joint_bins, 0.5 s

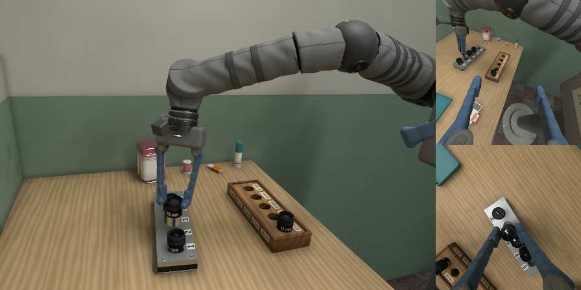R joints 107 -18 133 57 -87 -82 114, 719 -216 115, 14 22 -97, 85 -53 0, 36. L joints 60 33 -26 144 -123 109 -16, 332 21 328, 17 -76 -63, -98 -21 0, 124. Camera 860 378 471, -34 -87 -35, -94 34 7

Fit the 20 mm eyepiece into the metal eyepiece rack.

126 159 115 125 133 112 105 54 128 128 128 128 128 128 128 255
